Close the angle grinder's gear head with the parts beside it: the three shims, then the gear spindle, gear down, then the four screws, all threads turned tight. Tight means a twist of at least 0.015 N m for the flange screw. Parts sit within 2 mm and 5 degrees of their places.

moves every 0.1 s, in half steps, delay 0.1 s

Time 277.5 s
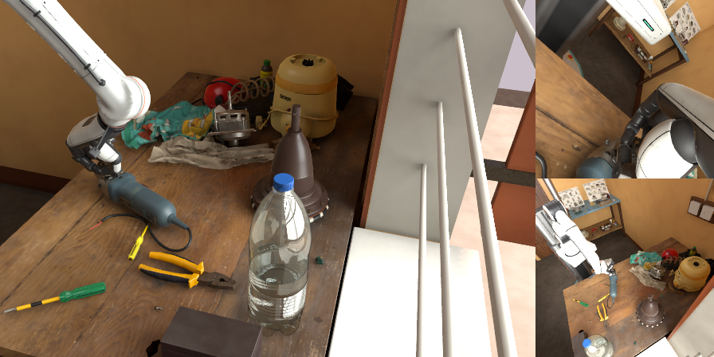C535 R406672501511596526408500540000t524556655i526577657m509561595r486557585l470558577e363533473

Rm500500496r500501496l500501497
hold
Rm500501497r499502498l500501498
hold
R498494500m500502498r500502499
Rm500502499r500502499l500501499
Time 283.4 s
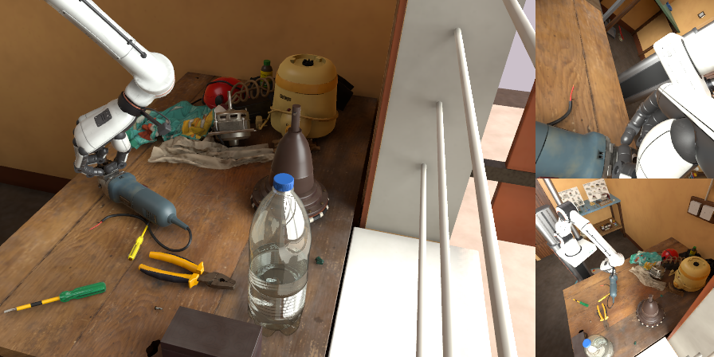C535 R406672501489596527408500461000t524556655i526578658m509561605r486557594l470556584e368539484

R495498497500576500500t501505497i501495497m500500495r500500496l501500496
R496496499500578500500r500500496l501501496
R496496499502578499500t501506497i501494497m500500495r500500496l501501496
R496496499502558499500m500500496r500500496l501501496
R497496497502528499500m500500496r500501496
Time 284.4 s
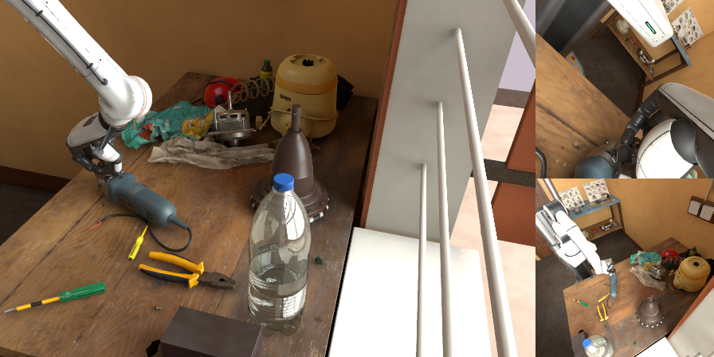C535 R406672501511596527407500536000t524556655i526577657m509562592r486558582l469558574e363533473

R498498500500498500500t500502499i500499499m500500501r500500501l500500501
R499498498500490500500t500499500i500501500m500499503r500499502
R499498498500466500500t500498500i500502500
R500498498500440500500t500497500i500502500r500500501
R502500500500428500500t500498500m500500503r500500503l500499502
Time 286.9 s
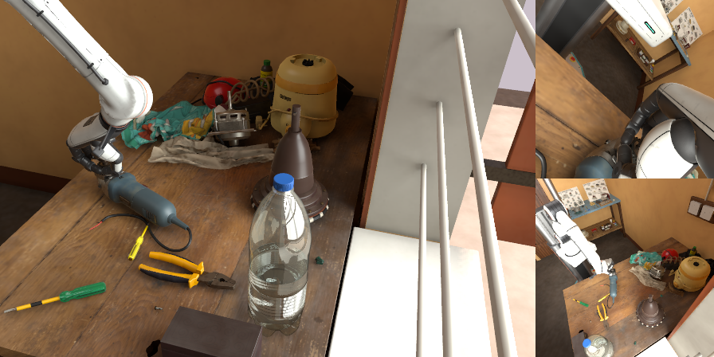C535 R406672501510596526407500537000t524556655i527577657m509562595r486557585l470558576e363533474

Rm500500496r500501497l500501497
Rm500501497r499501497
hold
Rm500502498r499502499l500501499
hold
hold
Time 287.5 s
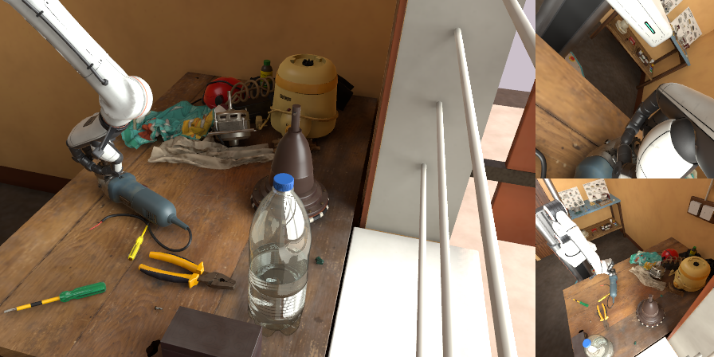C535 R406672501510596527407500537000t524556655i526578657m509564589r486560580l469560572e363533473

R498496500500498498500t500503499i500497499
R499496498500492498500t500499500i500499500m500499501r500499500
R499496498500466500500i500501500
R500498498500438500500t500498500i500502500
R502500500500426502500t500498500
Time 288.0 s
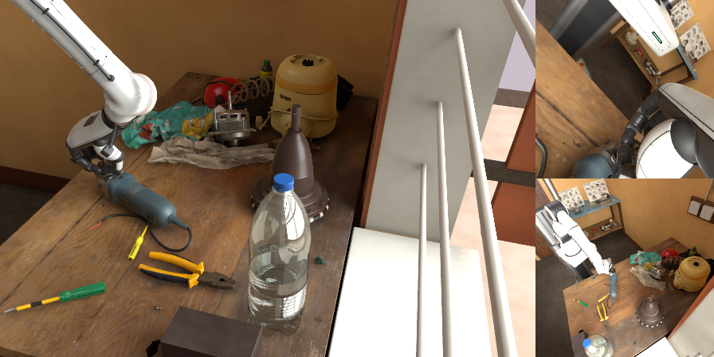C535 R406671501504596529401501512000t524555655i526578657m509563590r486559580l469560572e365535476

R502500500500422502500m500499506r500498504l501497504
R502500500498422500500m500499508r500499509l500498504
R501500502498428500500m500501507r500500506l501497507
R500500502498456501500m500500504r500500504l501499504
Rm500500503r500500503
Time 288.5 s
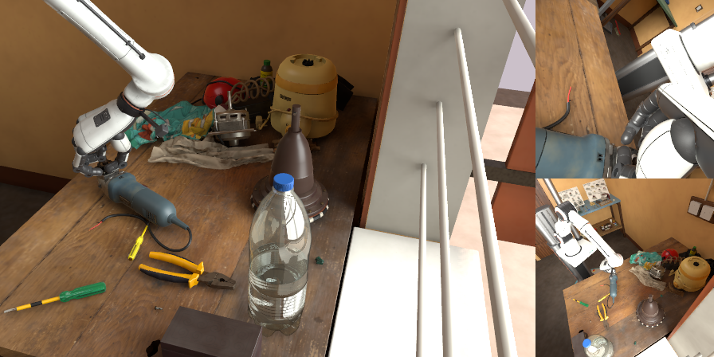C535 R406671501486595526413500451000t524554655i526580657m509563598r486558588l469556579e367539487

Rm500500503l500500502
Rm500500503r500500503l500500502
Rm500500503r500500503l500500502
Rm500500503r500500503l501500502
R498500500m500500503l501500502
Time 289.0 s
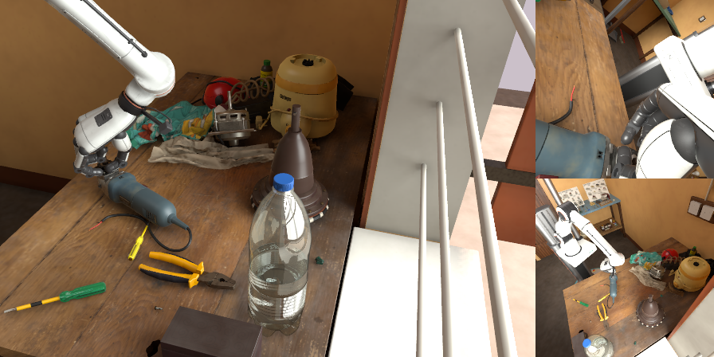C535 R406671501485596525413500451000t524554655i526580657m509562603r486557593l469556582e367540487

R498502500l501500502
Rl500499502
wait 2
Rt500505500i500494500
R499498498500508500500
R497498497500534500500
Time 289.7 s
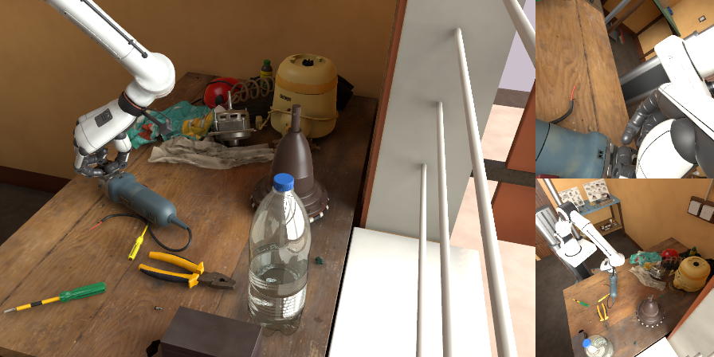C535 R406672501485596525413500451000t524556655i526578658m509562605r486557594l469555585e368540487

R496498499500562498500t501501499i501497498
R494500499500576498500t501503497i501495496m500500498r500500498l501501498
R494498499500578500500t501505497i501494496m500500495r500500496l501501496
R496496499502578500500t501506497r500500496
R496496499502572499500i501494497m500500495r500500496l501501496
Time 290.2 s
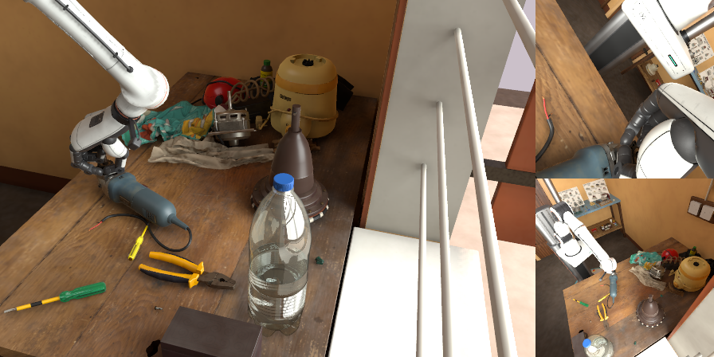C535 R406672501503596528401500511000t524555654i526576657m509562601r486557591l470556582e365535476

R496496499502544499500m500500496r500500496l501501496
R498496500502516499500m500500496r500501496
Rm500500496r500501496l500501497
Rt501505498i501496498m500500496r500501496l500501497
Rt501503498i500497498m500501496l500501497
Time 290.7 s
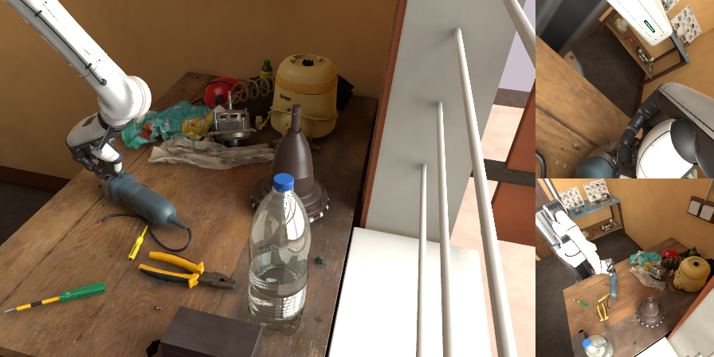C535 R406672501511596527407500538000t524555655i526576657m510562594r486558584l470558576e363533473

Rm500501499r499502498l500500499
Rm499500501r499501500l500500501
Rm499500502r500501501
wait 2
R498496500500498500500t500501499i500498499
R498496500500490500500t500499500i500499500
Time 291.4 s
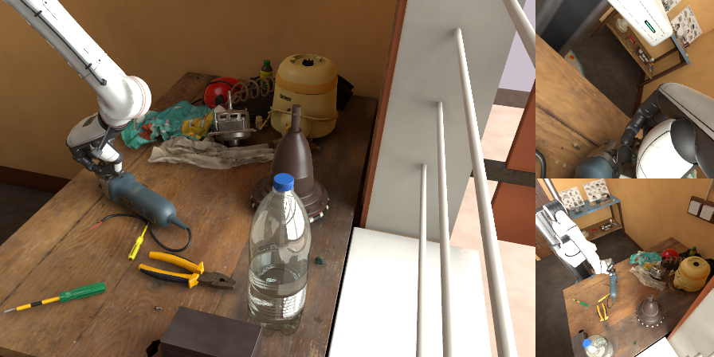C535 R406672501511596527407500537000t524555654i526577658m509563593r486560583l469558576e363533473

R500496498500464500500i500501500
R502496499500438500500t500498500i500502500
R502500499500426502500t500498500i500503499
R502502500500422502500t500499500i499503499m500499502r500499502l500499502
R500502500498422500500m500500503r500497504
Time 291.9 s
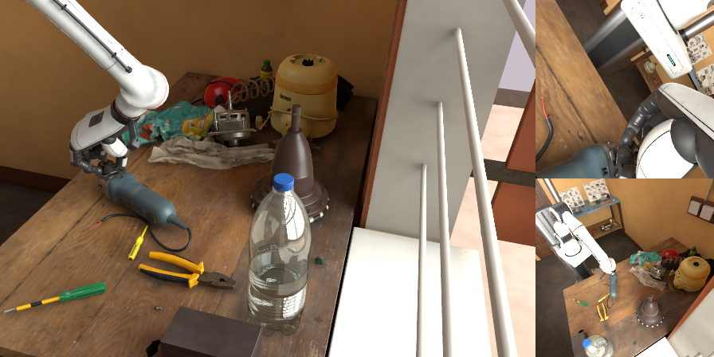C535 R406671501495595530401500483000t524553654i526580657m509562594r486559584l469558576e367538481

R500500500498428500500m500502505r500497505l500499502
R500500500498456501500m500501506r500498504l500500502
R500500500498484501500i500499500m500501505r500500503l500500502
Rr500500503l501500502
Rm500500503r500500503l501500502
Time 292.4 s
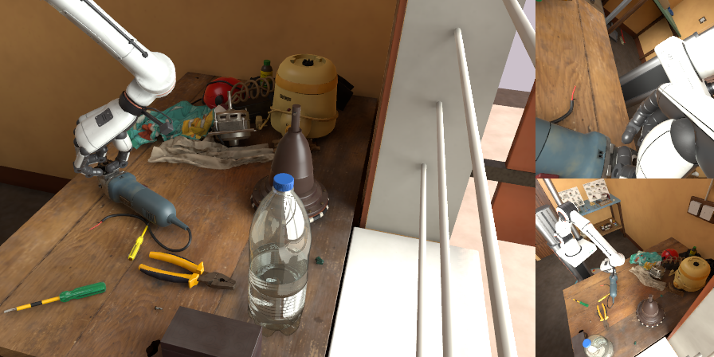C535 R406671501485596526413500450000t524553654i526581657m509563601r486556590l469557580e368540487

Rr500500503l500500502
Rr500501502l500500502
Rm500499502l500500502
R498500500
Rl501499501
R499500498l501499501
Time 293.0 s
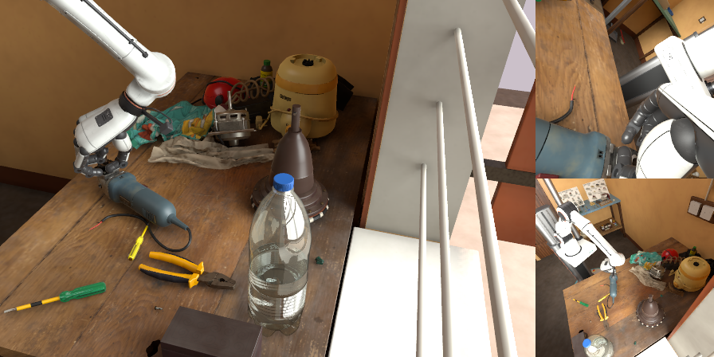C535 R406672501485596525413499450000t524553654i526581657m509562605r486557594l469557583e368540487

hold
Rl500499501
R498498500t501505500i501494499
R498498500500502498500
R496498499500520498500t500504500i500495500
R496498499500548500500t500500499i500498499
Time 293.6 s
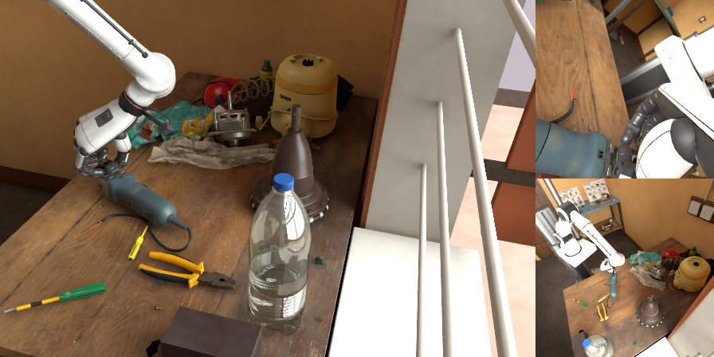C535 R406672501486596526412500453000t525556655i526578657m509562605r486557594l470555584e367539486

R497500497500566500500t501502498i501496497m500500498r499500498l501501498
R497498497500572500500t501505497i501495496m500500495r500500496l501501496
R495496497500572498500r500500496
R496498499502574499500t501506497i501494497m500500495r500500496l501501496
R496496499502558499500m500500496r500500496l501501497
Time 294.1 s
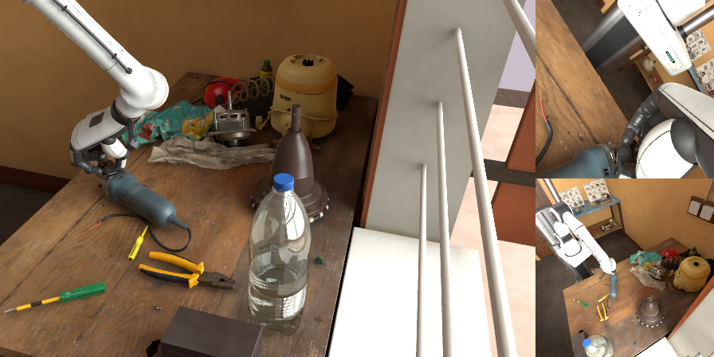C535 R406672501504596527401500514000t524556654i526577657m509562600r486557590l470556581e365535476

R497496497502528500500m500500496r500501496l501501497
Rm500500496r500501496l500501497
Rm500500496r499501496l500501497
Rm500500496r499501496l500501497
Rm500501496r499501497l500501497
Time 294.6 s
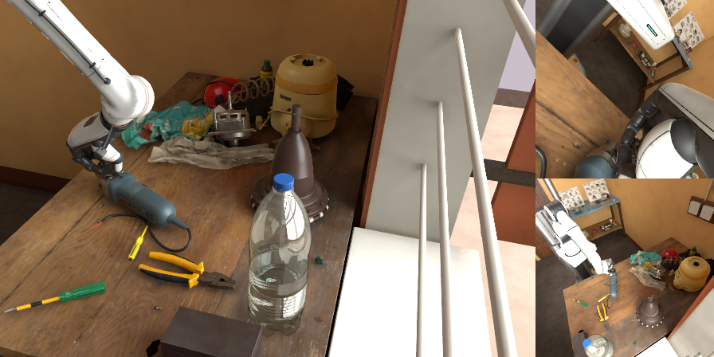C535 R406672501509596527406500533000t525556655i526577657m510562593r486558583l470558575e363534474

hold
Rm500502498r500502498
R498494500
hold
hold
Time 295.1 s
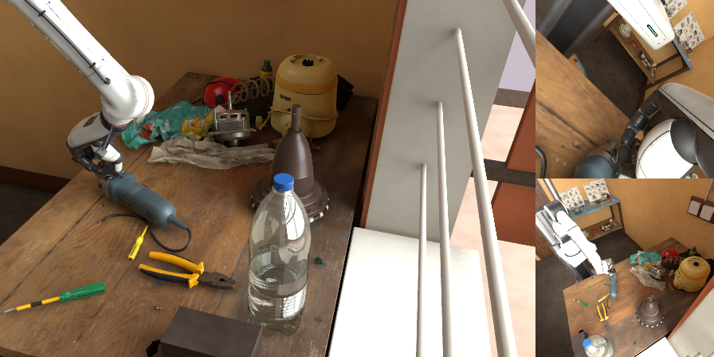C535 R406672501509596527406500533000t525556655i526577657m510564589r486560580l469559573e363533474

hold
R499498498500498500500t500503498i500497498
R499498498500492500500t499500500i500499500
R500498498500466498500t500499500i500501500
R502498499500442500500t500498500i500502500
R502498499500430500500
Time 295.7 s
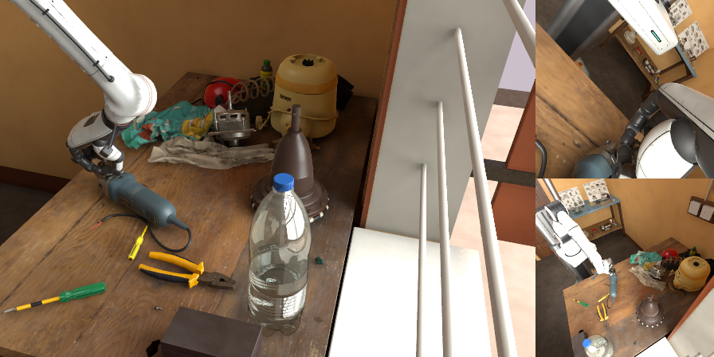C535 R406671501505596529401500516000t524555655i526578657m510564589r486560580l469559573e365536477

R502500500500424500500i499502500m500498505r500498503l501498503
R502500500498426500500i500501500m500499508r500498509l500498505
R502500500498432501500m499500507r500498508l501496506
R500500502498458501500m499500504r500499504l501498507
Rm500500503r500500503
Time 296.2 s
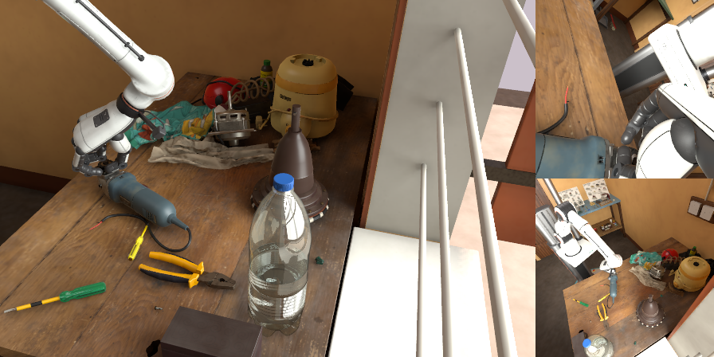C535 R406671501486595527412500453000t524554654i526580657m509563597r486557588l470555579e367540487

R499500498498498500500i500500499m500500503r500500503l500501504
R499498498m500500503r500500503l500500502
Rt500503500i500496500m500499507r500500503l500500502
R498498500500502500500t500505500i500495500
R498500500500508500500i500495500r500500502
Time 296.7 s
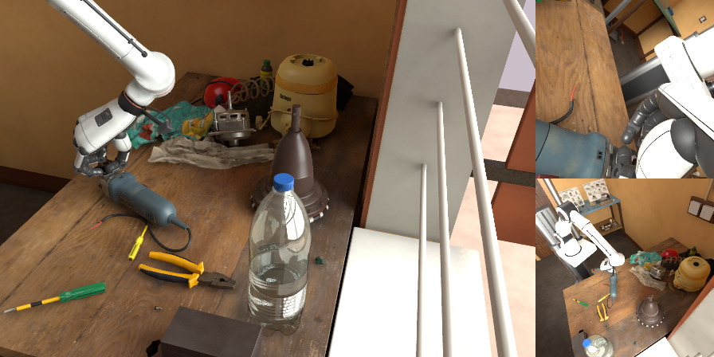C535 R406671501485596525413500451000t524555655i526578657m509562604r486557593l470555584e367540487

R496500499500532500500t500500499i500498499m500500501r500500501
R494500499500560500500t501502498i501496497m500500498r500500498l501500498
R495498497500572498500t501504497i501494496m500499495r500500496l501501496
R497496497500574498500t501506497r500500496
R497496497502576499500m500500495r500500496l501501496
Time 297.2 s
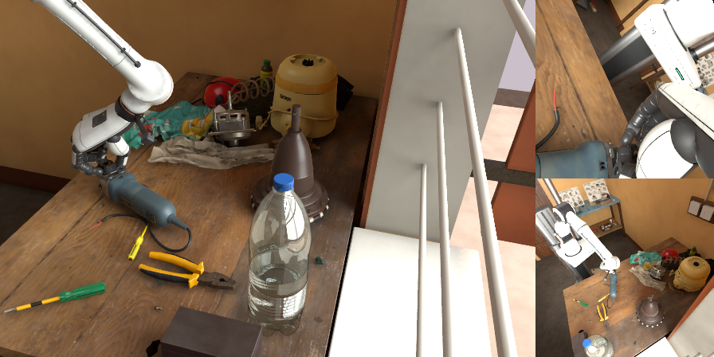C535 R406672501498596528400500493000t524556654i526577657m509561602r486557591l470556582e366537479

R496496499502572499500m500500495r500500496l501501497
R497496497502544500500m500500495r500500496l501501497
R499496498m500500496r500501496l500501497
Rm500500496r500501496l500500497
Rm500500496r499501496l500501497
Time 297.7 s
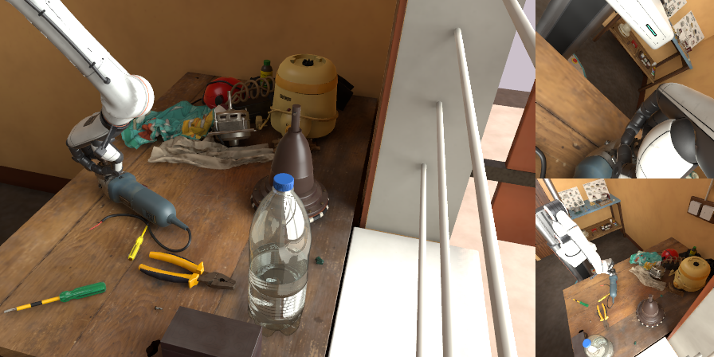C535 R406672501509596527406500534000t524556654i526577657m510561595r486558584l470558576e363534474

Rt501505498i501496498
Rt500502499i500498499m500500501r500500501l500500501
R499498498500492498500t500499500i500501500m500500503r501500503
R500498498500466498500t500498500
R500498498500440500500t500497500i500502500r500500501
